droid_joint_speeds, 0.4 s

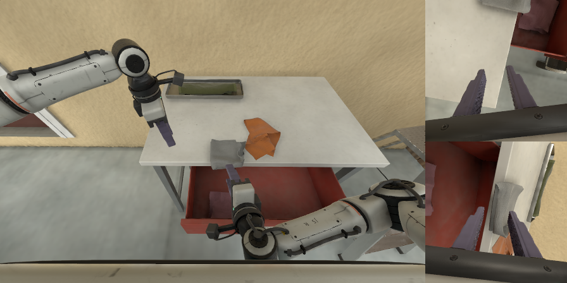R joints 46 30 -108 128 -24 -95 8, 395 -58 828, 86 12 -50, 50 6 87, 45. L joints 81 36 -81 94 86 -89 -13, 489 143 911, 0 -11 -99, -94 -34 4, 39. Torso joints 366. Base. Head 0 52. Camera 145 0 1328, 62 0 -79, 0 -100 0

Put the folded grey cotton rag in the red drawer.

[0.02, 0.00, 0.03, -0.10, 0.04, 0.10, 0.01, 0.65, 0.00, 0.00, 0.00, 0.00, 0.00, 0.00, 0.00, 0.70, 0.000, 0.000, 0.000, 0.000, 0.00, 0.00]
